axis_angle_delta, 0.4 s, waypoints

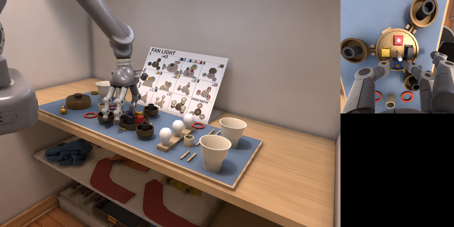R 516 184 63, 1 -16 -99, -94 -35 5, 13, tips 0 -19 174, 30 94 177, 0 18 177, -30 94 176. Base. Camera 77 -646 440, 57 73 -38, 80 -60 6

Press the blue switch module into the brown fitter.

position: 0.1 0.0 -0.6; rotation: 0.29 0.66 -0.69 0.1; gripper: 0.0; thumb: 0.0 1.6 -0.6; index: 0.0 0.0 0.0; middle: 0.0 -2.7 -1.2; ring: 0.0 0.0 0.0
base: 0.0 0.0 0.0
